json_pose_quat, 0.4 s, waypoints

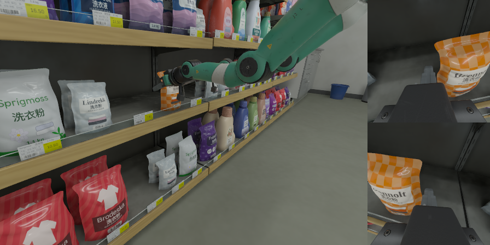R 643 -54 643, 89 18 -42, 20 -98 0, 0. L 645 128 643, 90 -11 -42, -12 -99 0, 0. Base. Camera -6 732 807, 59 -73 -35, -77 -63 2
{"right": {"position": [0.643, -0.054, 0.643], "rotation": [0.053, -0.839, -0.083, -0.535], "gripper": 0.000}, "left": {"position": [0.645, 0.128, 0.643], "rotation": [0.033, 0.841, -0.050, 0.538], "gripper": 0.000}, "base": [0.000, 0.000, 0.000]}

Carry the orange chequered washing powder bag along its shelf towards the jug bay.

{"right": {"position": [0.643, -0.028, 0.643], "rotation": [0.054, -0.839, -0.083, -0.534]}, "left": {"position": [0.644, 0.101, 0.643], "rotation": [0.034, 0.841, -0.050, 0.538]}}
